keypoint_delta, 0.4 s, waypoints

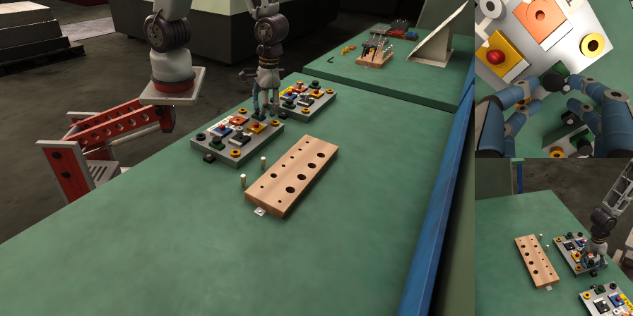R 98 443 843, -1 100 0, -26 -1 97, 36, tips 18 -26 147, 18 26 147, -18 26 147, -18 -24 146. Base. Camera 503, 1 61 79, 100 -2 0

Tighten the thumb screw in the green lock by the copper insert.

R495500508522500517480500484t500500500i500500500m500500500r500500500 B500500500
